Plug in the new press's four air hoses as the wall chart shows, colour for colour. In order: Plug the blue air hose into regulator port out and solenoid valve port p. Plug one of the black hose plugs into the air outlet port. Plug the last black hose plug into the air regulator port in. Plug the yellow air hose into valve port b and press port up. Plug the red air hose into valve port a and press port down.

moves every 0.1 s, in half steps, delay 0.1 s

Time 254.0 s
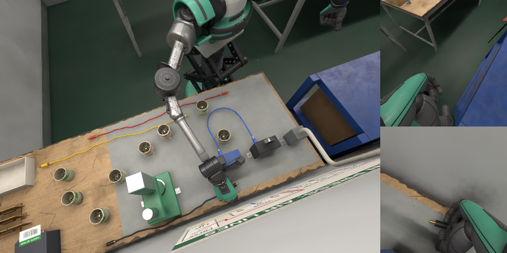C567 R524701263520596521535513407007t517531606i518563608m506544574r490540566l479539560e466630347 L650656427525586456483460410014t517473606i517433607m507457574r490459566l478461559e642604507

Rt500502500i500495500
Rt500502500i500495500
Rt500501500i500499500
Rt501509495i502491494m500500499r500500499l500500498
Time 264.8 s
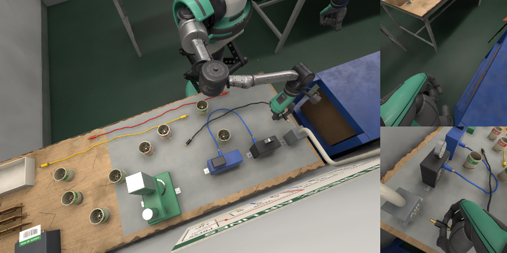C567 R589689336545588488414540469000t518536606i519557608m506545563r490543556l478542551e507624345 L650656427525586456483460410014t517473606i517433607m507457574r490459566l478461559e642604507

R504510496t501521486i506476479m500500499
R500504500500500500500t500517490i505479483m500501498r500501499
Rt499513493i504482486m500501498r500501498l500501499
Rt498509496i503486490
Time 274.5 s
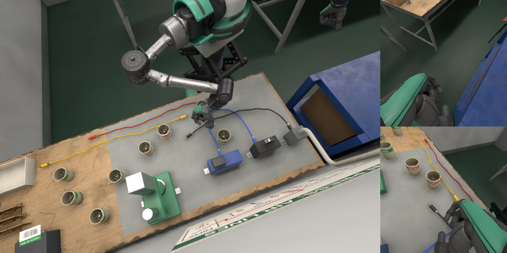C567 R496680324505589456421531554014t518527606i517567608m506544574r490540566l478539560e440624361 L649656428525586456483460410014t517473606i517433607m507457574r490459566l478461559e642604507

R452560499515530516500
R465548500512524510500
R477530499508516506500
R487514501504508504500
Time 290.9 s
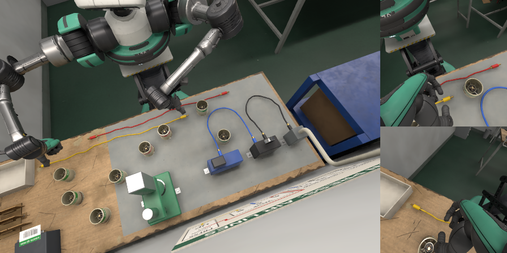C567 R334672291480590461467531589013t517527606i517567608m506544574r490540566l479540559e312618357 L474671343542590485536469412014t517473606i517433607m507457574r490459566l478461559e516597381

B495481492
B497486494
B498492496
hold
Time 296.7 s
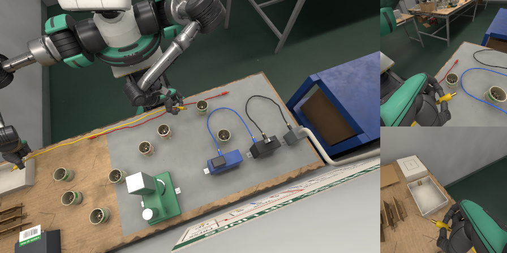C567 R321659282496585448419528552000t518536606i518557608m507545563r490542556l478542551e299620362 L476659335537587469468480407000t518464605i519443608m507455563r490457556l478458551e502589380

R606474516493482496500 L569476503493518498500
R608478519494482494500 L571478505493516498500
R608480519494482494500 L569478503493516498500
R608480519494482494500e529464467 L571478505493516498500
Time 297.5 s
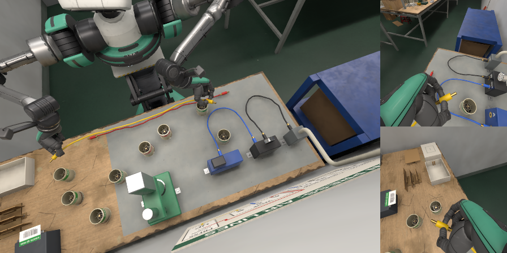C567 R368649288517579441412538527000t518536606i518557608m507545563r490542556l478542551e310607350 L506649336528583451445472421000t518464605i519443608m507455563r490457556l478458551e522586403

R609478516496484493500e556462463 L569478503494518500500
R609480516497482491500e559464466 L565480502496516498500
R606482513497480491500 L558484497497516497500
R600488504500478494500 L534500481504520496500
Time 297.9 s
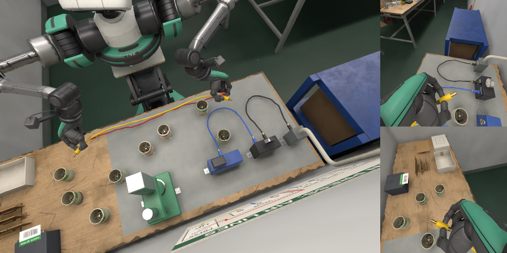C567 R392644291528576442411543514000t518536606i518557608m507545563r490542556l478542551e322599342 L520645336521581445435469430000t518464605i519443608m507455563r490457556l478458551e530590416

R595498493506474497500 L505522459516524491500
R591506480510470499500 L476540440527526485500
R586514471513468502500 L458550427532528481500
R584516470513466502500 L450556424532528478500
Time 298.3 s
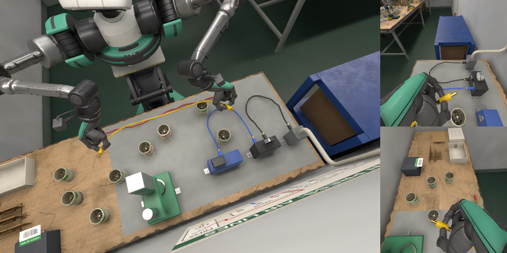C567 R413644290539579452410544499000t518536606i518557608m507545563r490542556l478542551e336595335 L520650327518587453422484440000t518464605i519443608m507455563r490457556l478458551e528590410

R586514471511466503500e570498481 L448558425530528477500
R580514474511468503500 L450558429528526477500
R573514475510472505500 L454560434526522478500
R557516479507476504500 L463560447520516481500
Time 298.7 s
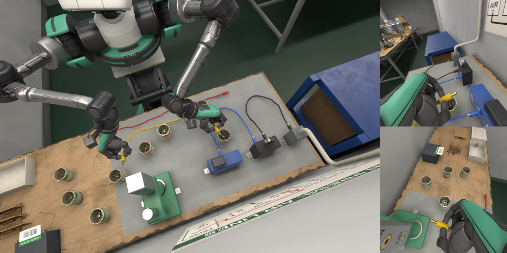C567 R431648284546584470411542482000t518536606i518557608m507545563r490542556l478542551e351596331 L510663312526592469411510456000t518464605i519443608m507455563r490457556l478458551e513592387

R540520484506484503500 L474564464512512486500
R526520492504490502500 L482566478507508490500
R518520496501492501500 L488566484504506493500
R516520496500494500500 L489566486503506494500e488558476
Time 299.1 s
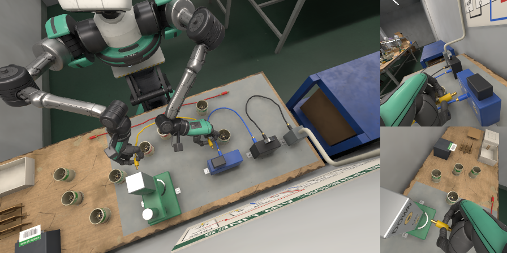C567 R439652282547586479413541474000t518536606i518557608m507545563r490542556l478542551e360598329 L505677305532592476409523464000t518464605i519443608m507455563r490457556l478458551e502601374

R514520495500494500500 L490564487504504496500e495568480
R513516496501494501500 L493554490504502496500e491554484
R509512497 L494538494502502496500e490534490
R504504499 L496518496e497520497
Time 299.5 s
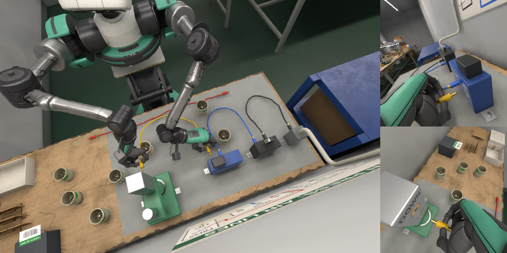C567 R442657281547587482414540470000t518536606i518557608m507545563r490542556l478542551e363600328 L503690302535591478409527468000t518464605i519443608m507455563r490457556l478458551e499613369

hold
hold
hold
L500500500501500501500
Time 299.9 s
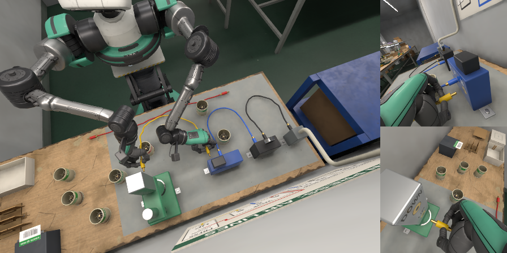C567 R443657281547586481414540470000t518536606i518557608m507545563r490542556l478542551e364600328 L503691302536591478409528468000t518464605i519443608m507455563r490457556l478458551e499615369

R499496493506498500500 L503500494507498502500
R498492486510496502500 L503500489511496503500
R499494482508496503500 L503500486511496503500
R502496482506498503500 L503500486508498503500
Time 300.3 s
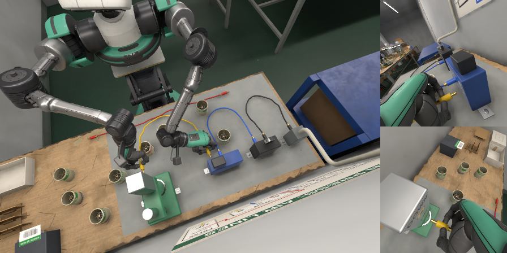C567 R442656279546588486414541470000t518536606i518557608m507545563r490542556l478542551e365601328 L503691300534592483410528468000t518464605i519443608m507455563r490457556l478458551e497617368

R502496484 L503500489t503477484i506524481
R503496489 L505498490
R505498490 L503498489
R505498487 L505498487
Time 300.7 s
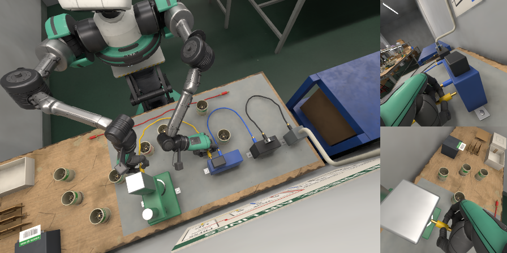C567 R443656276545588488413541471000t518536606i518557608m507545563r490542556l478542551e368601328 L504692298533593486409528468000t518464605i518443607m507455563r490457556l478458551e495618367

hold
hold
R501500499
hold
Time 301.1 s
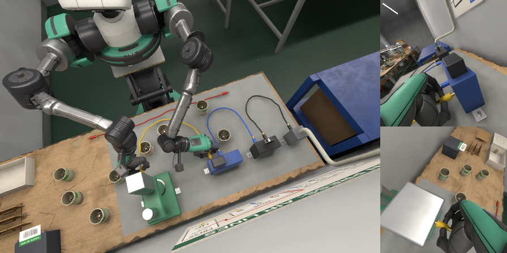C567 R443656275546588488413541471000t517536606i518557608m507545563r490542556l478542551e369602328 L504692297533593486409528468000t518464605i518443607m507455563r490457556l478458551e494619366

L500500497
R503498492 L503500492
R505498485501500499500 L505500487501498499500
R508500482506502489500 L505502482503496492500
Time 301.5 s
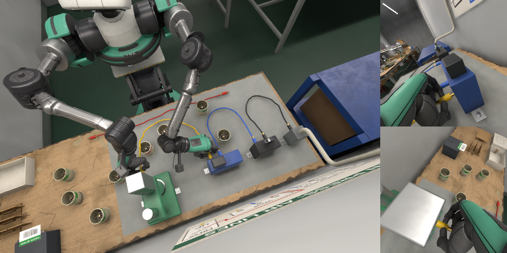C567 R443656274545588488413541471000t517536606i518557608m507545563r490542556l478542551e369602328 L505691296534593486410528468000t518464605i518443607m507455563r490457556l478458551e494619366

R508500479509504480500 L505504479505496482500
R508502479512504475500 L505504479506498478500
R508500476506502480500 L506502478505500485500e468536492
R511502476489500527500 L509502478492500524500
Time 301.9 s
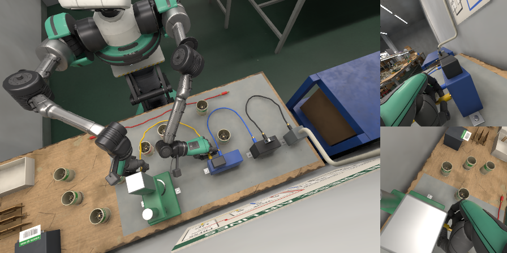C567 R444655273557582492419554476000t516536605i518557608m507545563r490542556l478542551e367604327 L505691295545589490414540467000t517464605i518442608m507455563r490457556l478458551e486624364

R513502476475498570500 L512504478480500557500
R518500478479500559500 L513502479482502550500
R513500479492500518500 L508502482497502517500
R503504480514500462500 L502504482512500469500
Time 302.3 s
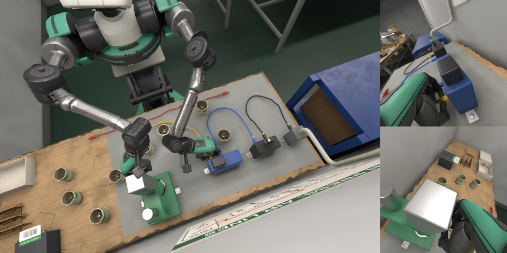C567 R444656271528594482407522472000t515537605i518558608m507545563r490542556l478542551e382603330 L505691293519596481407512464000t516464605i518443607m507455563r490457556l478458551e497621368

R501504480526500423500 L502504479523500437500
R503502480521500438500 L502504479518500450500e412558476
R506500480508498482500 L503502480505500485500e470530495
R512502481488498539500 L509504483489502532500
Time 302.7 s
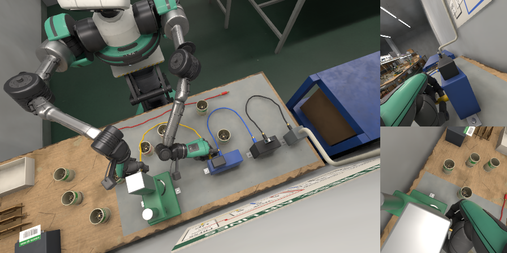C567 R445655271560580493421557477000t515536605i518558608m507545563r490542556l478542551e367606326 L506691293548587492416543466000t515463604i518442608m507455563r490457556l478458551e484629363

R512502481472498576500 L510502485480502563500
R512500481477500560500 L508500482483502552500
R509500480491500522500 L506502480494500520500
R505502479505498482500 L503502480505500487500
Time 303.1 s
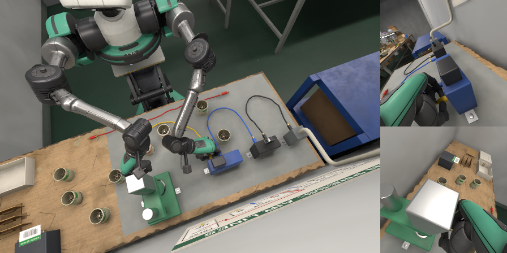C567 R444656271527594482406521472000t514537604i518559608m507545563r490542556l478542551e383603330 L505691293519596481407512464000t515464605i518442608m507455563r490457556l478458551e497623368

R502502479512500461500 L502504479509502469500
R503502483497504465500e442492489 L502504482494504470500
R503502486479510478500 L503504486475508480500
R505502490472512488500 L505504490468512486500
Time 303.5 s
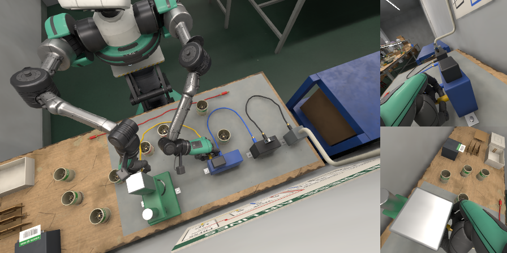C567 R445656271546587480412540473000t514537605i518558608m507545563r490542556l478542551e374603328 L506691293536591479411527464000t515463604i518442608m507455563r490457556l478458551e493625366

R503502492473512489500 L503502492471510489500
R503502492485508493500 L503502492482506492500
hold
R503500489499500499500
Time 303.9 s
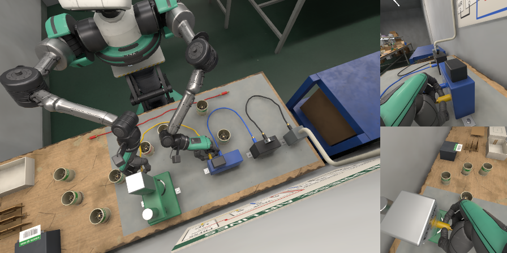C567 R445655271549580464413541474000t515537605i518558608m507545563r490542556l478542551e368601328 L506691293540583462410527465000t515464605i518442608m507455563r490457556l478458551e499622368

hold
Rt505518489i505479486r500501500 Lt504482489i504520486
R503500492t501507496i501492496 L502500490t501493497i501508497
Rt500499500i500500501r500499500 L502502493t500501500i500500501
R503502494t500499500i500501500r500499500 L502502496i500499500
R501502499t501498500i500501500 L501504499t500502500i500499499
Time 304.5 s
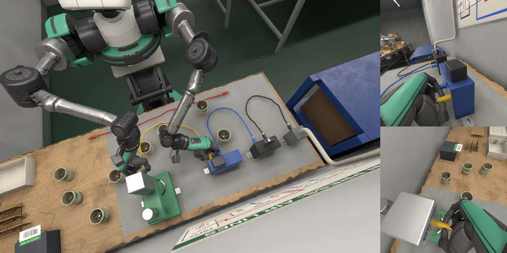C567 R445655270549579464413541473001t515536605i518559609m507545563r490542556l478542551e368601328 L506691292540583462410527465001t515464605i518441609m507455563r490457556l478458551e499622368

R499500501t501498500i500502499 L500500500t500503500i500499499
R494492503t500494500i499505499m500500502r500500501l500499501 L497494503t500507502i499495499m500501502r500501501l500501501
R487480510501502501500t501491501i499508499m500499505r500498503l500499504 L493480507t501513502i499489499m500501506r500503503
R474470519500504503500t501494501i499505500m500498507r500499506l500499503 L490468512501500501500t500515501i498485499m500502507r500502506l501502505
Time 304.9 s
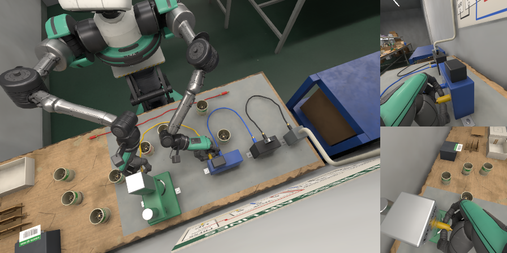C567 R445655270549579464413542473006t515532605i518562608m507545563r490542557l478541552e367600328 L506691292540583462410527465007t515468605i518438608m507455563r490458556l478458551e499622368

R457474538500512503500t502498501i500502500m500499507r500499504l501498503 L492458521504502504500t499515506i498484505m500501507l501501503
R443484556501520504500m500500506r500500503l501498503 L496456528507504507500t499514512i498484513m500500505r500500503l501501505
R433498566503528509500r500500502l501499503 L501458533510504510500t500515516i499487516m500499504r500500502l500501504
R425512569504534513500r500500502 L505462537512506513500t502512512i500489511r500500502l500501504
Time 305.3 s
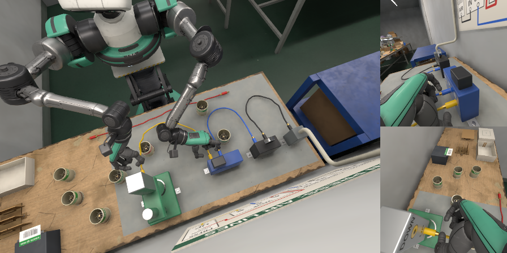C567 R436650278544580460410540481014t517526606i517567608m507543572r490540562l479539556e360596329 L504683296537585463409525467035t515487613i515417615m507457572r490460562l479460556e504616371

R420526564505540514500r500500502l500500502 L507462537514506515500t502508505r500500502l500500502
R419534560508546514500r500500502e479498504 L510464537515506513500t500504501r500500502
R418538556508548514500 L516472534517506515500t500502500r500500502
R418538553510548513500e477498505 L525484532518508516500t499501500
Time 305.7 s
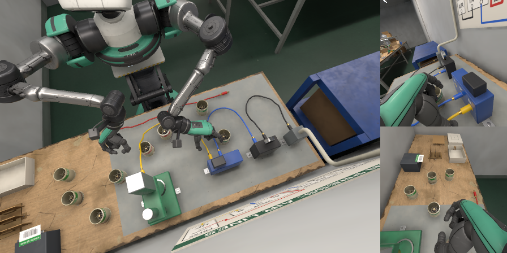C567 R419655291525585453406532508014t517527606i517567608m507544574r490540565l479538559e353595330 L505676304527592470405519474054t516500624i515406626m507456574r490460565l478461559e512609378

R418540553511546512500l500501501e474494508 L532496528521510516500
R419538552511546512500e473500506 L540504525524512516500
R421536553511548512500 L545510524525512518500
R418538553512548510500r500500501 L546512522525512518500
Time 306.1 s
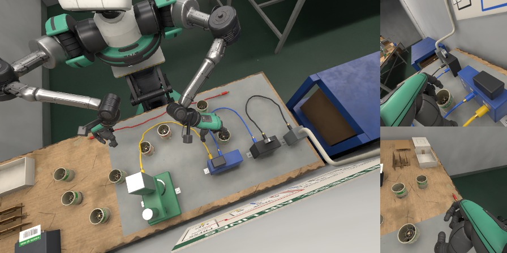C567 R401663302502589454411523540014t517527606i517567608m507544574r490540565l478539560e347595332 L511674311514598483402511483055t515501624i515406626m507456574r490460566l478461559e520607386

R418538553514550509500 L539512518521512516500
R418542553515550507500 L531516515517510512500
R424550550515548507500 L518522510511506506500
R431560546515548505500 L510528507506502503500
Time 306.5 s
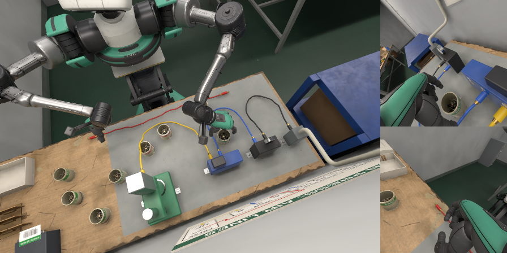C567 R383671314482592465430513570014t517527606i517567608m507544574r490540566l478539560e336600333 L519678316501600498400501492055t515501624i515406626m507456574r490460566l478461559e525608391

R442568541514548503500 L504530502
R451572535514544503500 L501530499
R465558525513534502500 L500528500
R477538516508522500500 L499526501
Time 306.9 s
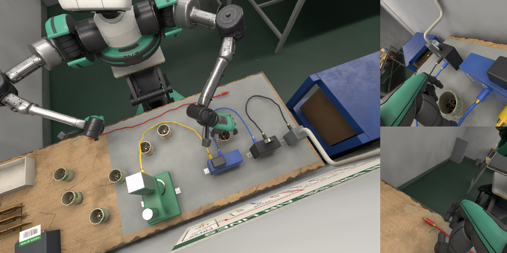C567 R370686323471594483458503591014t517527606i517567608m507544574r490540566l478539560e327609335 L520684316500600500400500493055t515501624i515406626m507456574r490460566l478461559e525611391

R488518508503512500500 L500520500
L500514500
hold
hold
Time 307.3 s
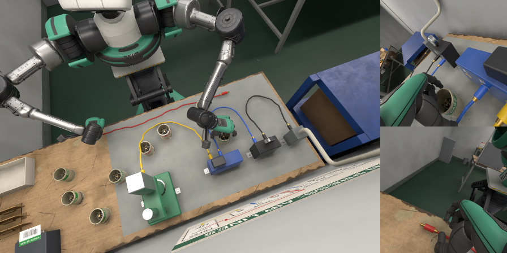C567 R367691326469595490468499595014t517527606i517567608m507544574r490540566l478539560e325612336 L520688316500600500400500493055t516501624i515406626m507456574r490460566l478461559e525613390

Lt499500500
hold
Lt499497500i500502500
L500500503t499495498i500504499
Lt500495497i500504499
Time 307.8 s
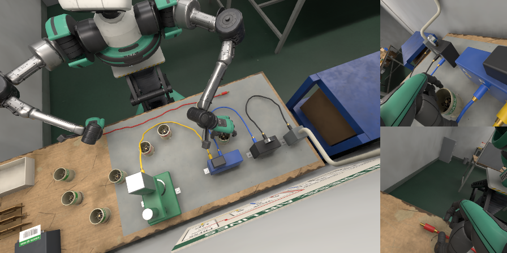C567 R367691326469595490468500595014t517527606i517567608m507544574r490540566l478539560e325612336 L520688316500600500400500493052t515499624i515407626m507456574r490460566l478461559e525613390

Lt500494494i500505495
Lt500495494i500505493
Lt500496495i500504492
Lt500494491i500504492
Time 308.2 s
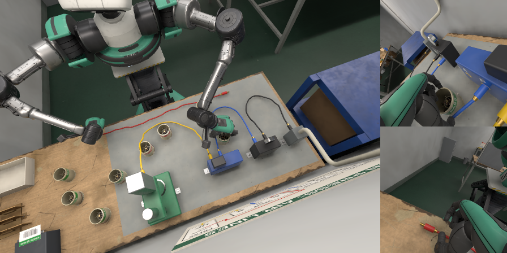C567 R367691326469595490468500595014t517527606i517567608m507544574r490540566l478539560e325612336 L520689317500600500400500493041t515492618i515415619m507456574r490460566l478461559e525613390

Lt500494491i500504492
Lt501494492i501504492
Lt501495496i501504495
L499498501t500499502i500502502
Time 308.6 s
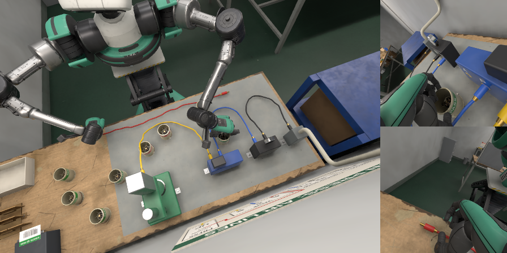C567 R367691326469595490468500595014t517527606i517567608m507544574r490540566l478539560e325612336 L520689317500600500400500493033t516485608i516419609m507456574r490460566l478461559e525613390

L494496503t499497502i500505503m500500498r500499498l501500498
L489496505t499494501i500508501m500500497r500500497
L478496512i501507499m500500497r500500497l501500497
L470498515t501493499m500500497r500500497
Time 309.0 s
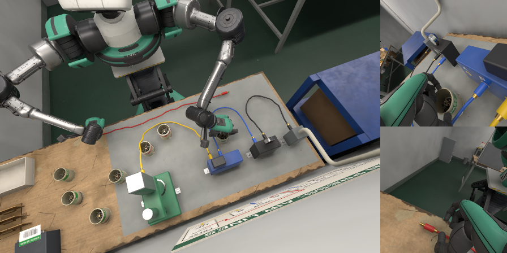C567 R367691326469595490468500595014t517527606i517567608m507544574r490540566l478539560e325612336 L519688318500600500400500493032t515485610i515420612m507456572r490460564l479461558e525613390

L467500517m500500497r500500497l501500498
L468500516i501507498m500500497r500500497l500500498
L477502511m500500497r500500497l500500498
L487502507
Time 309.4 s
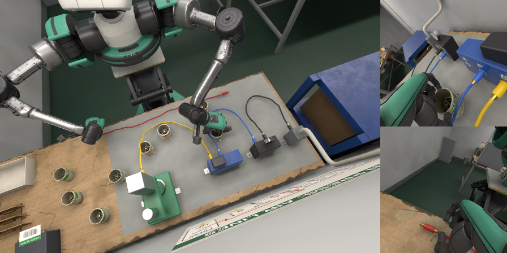C567 R367691326469595490468500595014t517527606i517567608m507544574r490540566l478539560e325612336 L512688321500600500400500493032t516485610i516420611m507456568r490460560l479461555e525612390

Lm500500497r500499497l500499498
L499500501
L500500500m500500497l500499498
hold
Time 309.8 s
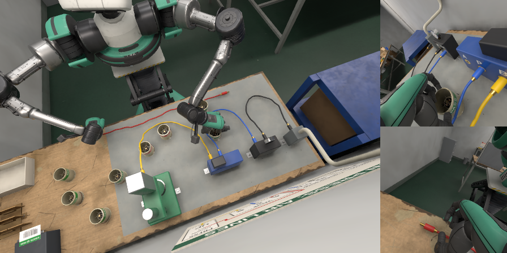C567 R367691326469595490468500595014t517527606i517567608m507544574r490540566l478539560e325612336 L511689321500600500400500493032t516485610i516420611m507456564r490459557l479460552e524612390

Lt500495499i500505499m500499499r500499499
Lt500498500i500502500m500500501r500499500
L500498500500498500500t500500501i500500501r500500501l500500501
Lt499501502i500499502
L499498499t499502504i500499504r500501500
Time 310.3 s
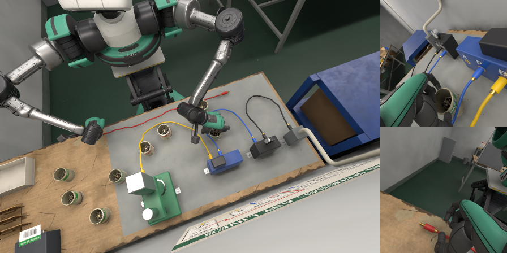C567 R367691326469595490468500595014t517527606i517567608m507544574r490540566l478539560e325612336 L511689321500600500400500492033t516486610i515419612m507456564r491459557l478459552e524613390

L499490499t499502504i500498505
L500480500t501504507i501495509m500500502r500500501l500501501
L501466501t501507510i500493510m500501505r500500504l501501504
L501458501t500507508m500500506l500500503
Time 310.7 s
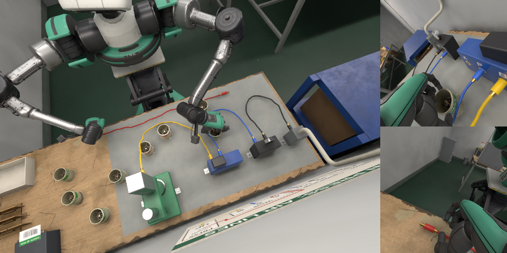C567 R367691326469595490468500595014t517527606i517567608m507544574r490540566l478539560e325612336 L511687321500600500400500492039t515489616i515415619m507456565r491459558l478460553e524612390

L500460500t501504504m500500506r499499504l500500502
L499472501t502502501m500500505r499500504l500500502
L500486500r500500503
Lt499501500r500500502l500500502
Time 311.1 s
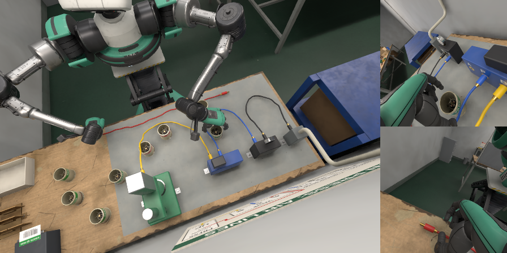C567 R367691326469595490468500595014t517527606i517567608m507544574r490540566l478539560e325612336 L511679321500600500400500492047t516495624i515410626m507457572r490459563l478460556e525609391

Lr500500502
Ll501500502
L500498503t499500499i500500499l501501502
L503492511499494501500t500495494i500506490
L508486520496484501500t501489486i501510483
